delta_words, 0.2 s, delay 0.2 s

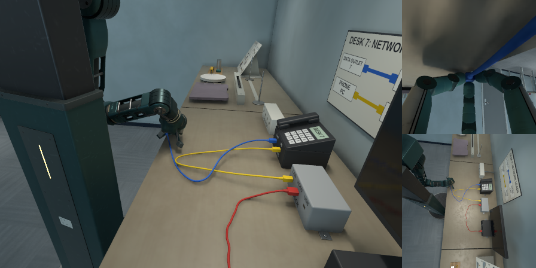R -129 417 828, -32 68 66, -93 -36 -8, 12, tips 0 -14 151, 16 9 153, -8 5 153. Base. Camera 434, 1 46 89, 100 -3 0

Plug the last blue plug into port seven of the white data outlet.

R left 1 down 3 near 1 tipaway 0 close 12t500504499i489493494m510494493 B500500500
